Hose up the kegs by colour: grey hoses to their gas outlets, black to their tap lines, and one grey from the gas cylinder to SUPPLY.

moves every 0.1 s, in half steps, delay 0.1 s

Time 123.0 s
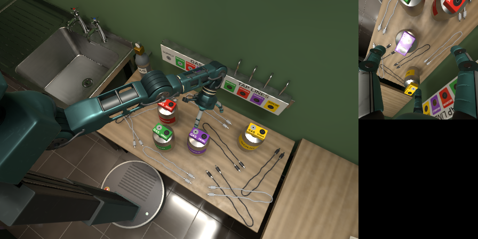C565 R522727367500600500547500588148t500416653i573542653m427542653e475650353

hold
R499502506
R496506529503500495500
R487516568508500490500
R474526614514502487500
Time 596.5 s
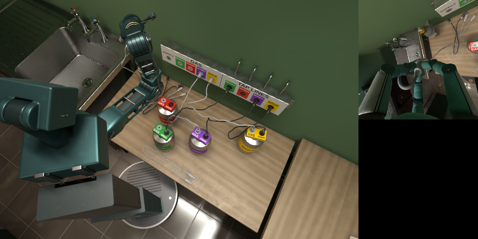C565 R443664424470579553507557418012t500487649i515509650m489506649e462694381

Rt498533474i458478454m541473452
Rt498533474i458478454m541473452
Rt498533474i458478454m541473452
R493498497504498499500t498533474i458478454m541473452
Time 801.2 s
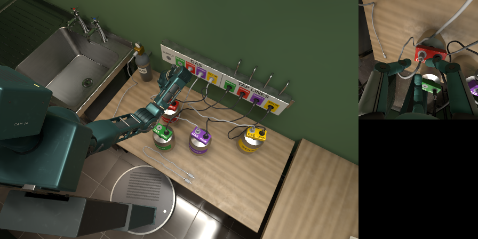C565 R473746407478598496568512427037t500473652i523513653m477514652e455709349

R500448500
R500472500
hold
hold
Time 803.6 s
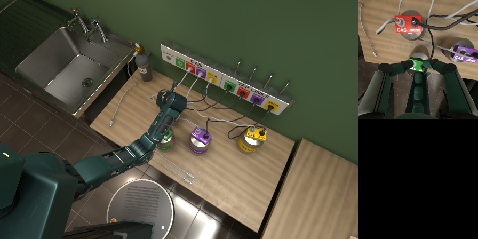C565 R478733370495599510559511420025t500479652i518510652m482510652e451713315

B485500500
hold
hold
hold
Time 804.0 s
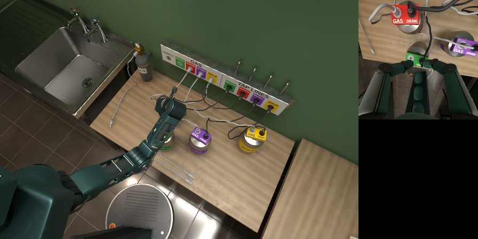C565 R477734365495599510558511420025t500479652i518510652m482510652e450713306

hold
hold
R508510478502508498500
R517528464501516496500
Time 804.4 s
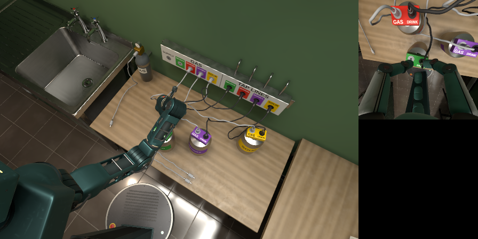C565 R477734366495599510558511419025t500479652i518510652m482510652e450713306

R527550443500526492500
R535564430500532490500
R536576417500534490500
R533584414498532492500
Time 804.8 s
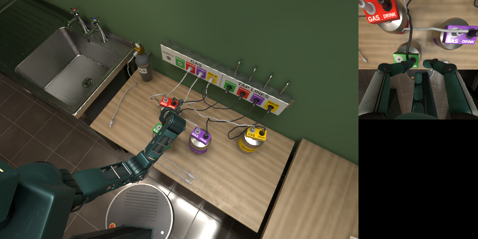C565 R485747351504599510540508409025t500479652i518510652m482510652e444722293

R525592415496530491500
R520596420494528489500
R516598421491528487500
R512598422489526484500
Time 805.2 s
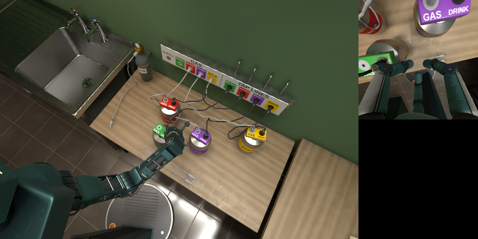C565 R489764336511599506523504403025t500479652i518510652m482510652e436728283

R510598420486522482500
R508596421484518481500
R508596421484516483500
R509594423484516483500
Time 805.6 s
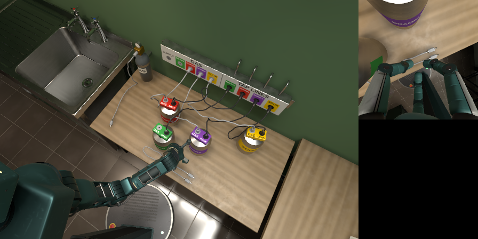C565 R492784319523597494507492401025t500479652i518510652m482510652e424732274

R508586429487516484500
R506576438487514484500
R504560450489510488500
R503544463492506491500
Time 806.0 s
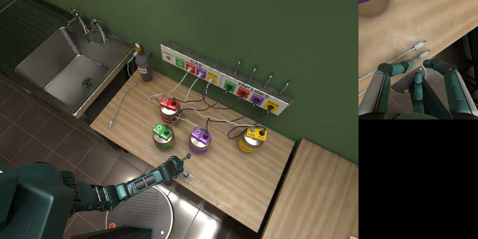C565 R494801305532593482495483402025t500479652i518510652m482510652e417733270

R503526477495504495500
R501514487
R501504496500502498500
hold
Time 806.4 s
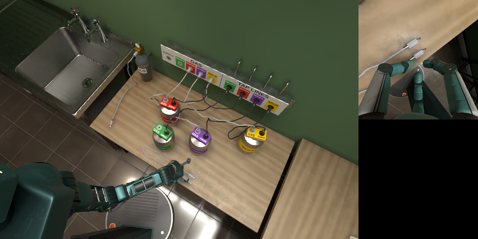C565 R494806300534592478492480402025t500479652i518510652m482510652e415733269

hold
hold
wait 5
R513514501
R523528501500502500500
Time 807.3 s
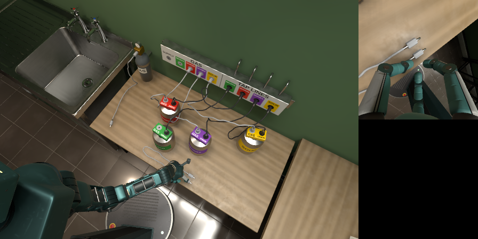C565 R494806300534591478492480402025t500479652i518510652m482510652e415733269

R527532501
R523530501500502500500
R513528501
R504528501
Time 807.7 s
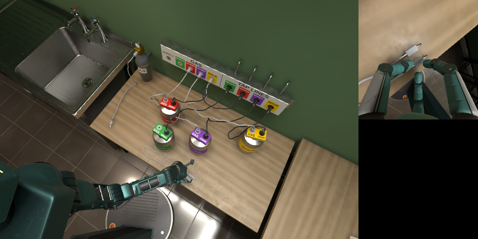C565 R500813301534591478491480403025t500479652i518510652m482510652e421732272

R498528500
R500524500
R499520494
R502518491
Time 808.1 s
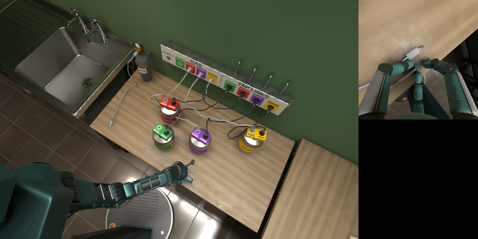C565 R500816301536591478490480403025t500479652i518510651m482510652e424732273

R506516491
R506516491i501500503
R503512493498500502500
R497510495498500498500t500501500i500500501m502499500
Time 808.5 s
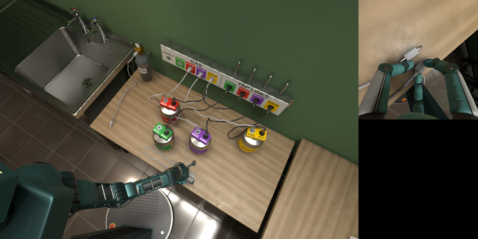C565 R502817300535591477490479403026t500480652i521512653m482510652e425732273

R497510496492500491500t500503501i500500499m503498501
R497510495489500486500
R497510496484502481500t500503501
R495510497481502475500t500499500i496498499m501499499
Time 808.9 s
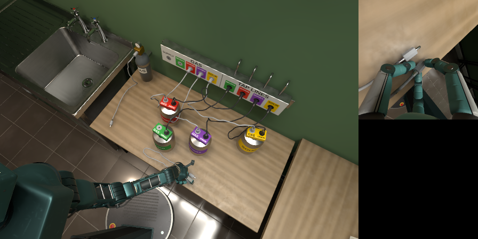C565 R502817299544585471487474404021t500485652i521512653m486508652e423732273

R493510497480500473500t500503498i490494496m506496496
R494510499480500473500t500507496i485492493m512494493
R496508499489500484500t500508497m513493494
Ri490494495
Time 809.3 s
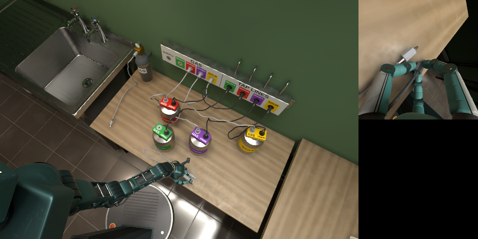C565 R502817299557573462482466408016t500486650i517510651m487508651e421732274

R498504498498500500500
R500506498498500500500
hold
hold
